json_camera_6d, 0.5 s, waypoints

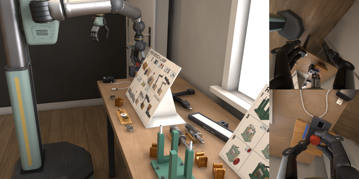R 26 -172 1697, 0 94 35, -65 -27 71, 26, tips 0 -19 144, 23 11 145, 0 24 147, -23 12 144. L -240 -368 1859, 0 94 35, 71 -24 66, 75, tips 0 48 145, 23 -45 147, 0 -45 147, -23 -45 147. Base. Camera 557, 0 -94 -35
{"right": {"position": [0.026, -0.172, 1.697], "rotation": [-0.761, 0.226, -0.608, -0.649, -0.269, 0.712], "gripper": 0.026, "thumb": [0.000, -0.019, 0.144], "index": [0.023, 0.011, 0.145], "middle": [0.000, 0.024, 0.147], "ring": [-0.023, 0.012, 0.144]}, "left": {"position": [-0.240, -0.368, 1.859], "rotation": [-0.704, -0.248, 0.666, 0.710, -0.240, 0.662], "gripper": 0.075, "thumb": [0.000, 0.048, 0.145], "index": [0.023, -0.045, 0.147], "middle": [0.000, -0.045, 0.147], "ring": [-0.023, -0.045, 0.147]}, "base": [0.000, 0.000, 0.000]}

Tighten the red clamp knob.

{"right": {"position": [0.024, -0.172, 1.696], "rotation": [-0.902, -0.153, 0.403, 0.431, -0.313, 0.846], "gripper": 0.011, "thumb": [0.000, -0.010, 0.141], "index": [0.023, 0.011, 0.145], "middle": [0.000, 0.010, 0.143], "ring": [-0.023, 0.011, 0.145]}, "left": {"position": [-0.240, -0.369, 1.859], "rotation": [-0.704, -0.248, 0.665, 0.710, -0.240, 0.662], "gripper": 0.076, "thumb": [0.000, 0.048, 0.145], "index": [0.023, -0.046, 0.147], "middle": [0.000, -0.047, 0.147], "ring": [-0.023, -0.046, 0.147]}, "base": [0.000, 0.000, 0.000]}
